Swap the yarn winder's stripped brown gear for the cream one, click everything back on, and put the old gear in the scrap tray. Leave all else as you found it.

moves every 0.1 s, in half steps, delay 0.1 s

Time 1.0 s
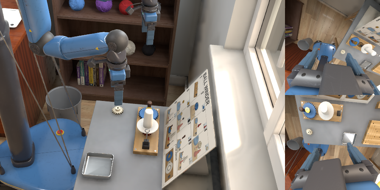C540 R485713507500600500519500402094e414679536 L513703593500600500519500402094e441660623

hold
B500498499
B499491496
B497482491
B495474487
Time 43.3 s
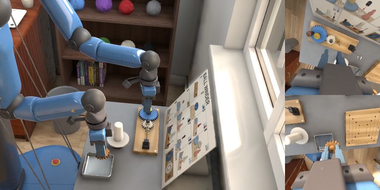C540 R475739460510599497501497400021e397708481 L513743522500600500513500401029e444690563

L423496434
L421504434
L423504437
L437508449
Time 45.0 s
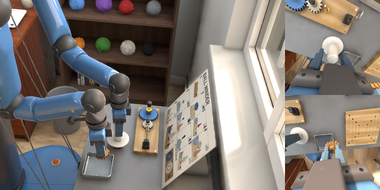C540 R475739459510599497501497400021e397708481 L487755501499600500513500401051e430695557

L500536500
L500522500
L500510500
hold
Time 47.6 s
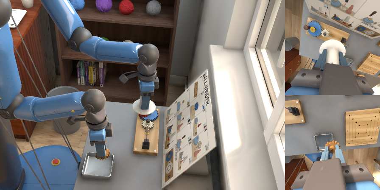C540 R475739459510599497501497400021e397708481 L513729514500600500511500401038e447686556

L513560508
L503566500
L500552500
L499532498
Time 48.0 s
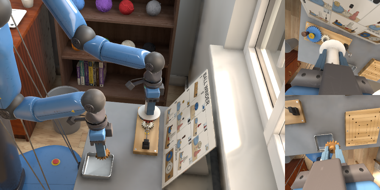C540 R475739459510599497501497400021e397708481 L517741516499600500510500401038e449685557

L497514500
hold
hold
L500498500
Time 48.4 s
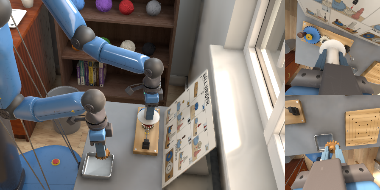C540 R475739459510599497501497400021e397708481 L517746516500600500510500401038e449685557

hold
L500504500
L497508500
L497510500
L498510501
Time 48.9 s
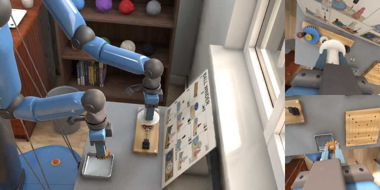C540 R475739459510599497501497400021e397708481 L517747516500600500511500401038e449685557

L500510500
L500510500
L500508500
L500510500
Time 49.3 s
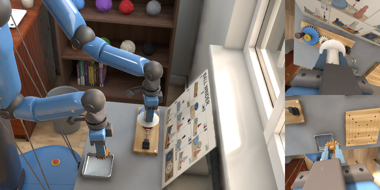C540 R475739459510599497501497400021e397708481 L517749516500600500511500401038e449685557

L500510500
L500508500
L498510501
L498510501
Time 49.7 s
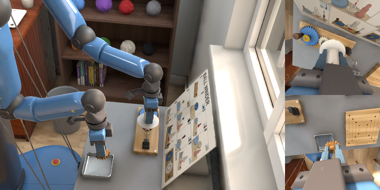C540 R475739459510599497501497400021e397708481 L517751516500600500511500401038e449685557

L500510500
L500510500
L500510500
L500508500
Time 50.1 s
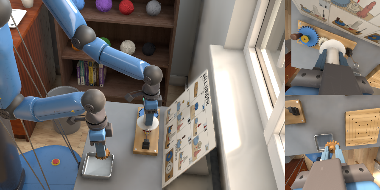C540 R475739459510599497501497400021e397708481 L517754516500600500511500401038e449684557

L500508500
L499510498
L499510498
L500510500
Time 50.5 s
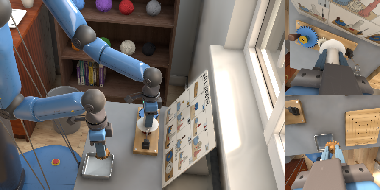C540 R475739459510599497501497400021e397708481 L517757516500600500511500401038e450684557

L500510500
L500508500
L498502501
L498500501
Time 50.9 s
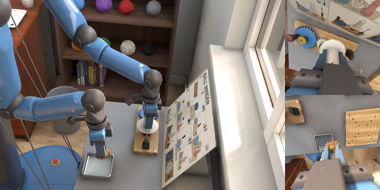C540 R475739459510599497501497400021e397708481 L517758516500600500511500401038e450683556

hold
hold
L500500500500500500520
hold
hold
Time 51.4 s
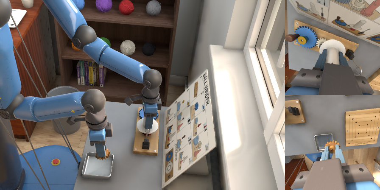C540 R475739459510599497501497400021e397708481 L517758516500600500510500401038e450684556

hold
hold
hold
R500504503 L500494500
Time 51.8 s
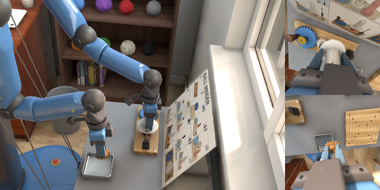C540 R475739459510599497501497400021e397708481 L517759516500600500510500401058e450684556

R497512507 L500484500
R495526513501500502500 L498466501
R491544521502500506500 L498444501
R487560529503500508500 L500426500
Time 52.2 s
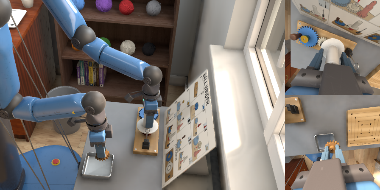C540 R474744462508600498501498400021e395708481 L517753516500600500510500401058e449685557

R486572535502500506500 L500412500
R484574536502500506500 L500408503
R486566532503500508500 L497412507
R490550524 L493432517
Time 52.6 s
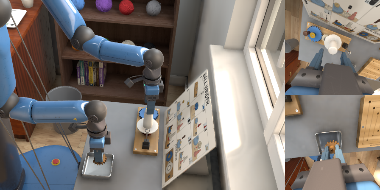C540 R471760469502600499501499400021e391708482 L517734516500600500510500401058e448685557

R493532515501500502500 L487460534
R494516509501500502500 L481488553
L475514572500500500500
L470530581
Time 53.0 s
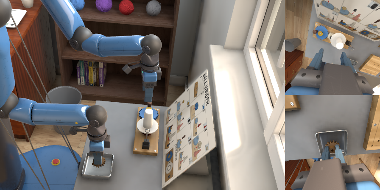C540 R470766472500600500501500400021e390708482 L513727525500600500510500401058e446688561

L467536585
L469538584
L469538584502500499500
L471534580
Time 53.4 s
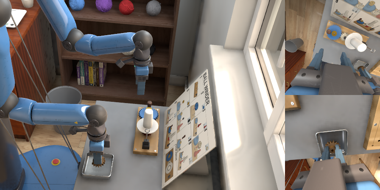C540 R470766472500600500501500400021e390708482 L507734542501600499510499401058e436697572

L474530570500500500500
L480524554
R500500500 L487516534
L493508517
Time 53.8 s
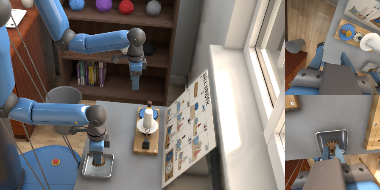C540 R470766472500600500501500400021e390708482 L501741558501600499510499401058e427702580

hold
hold
hold
R500506500
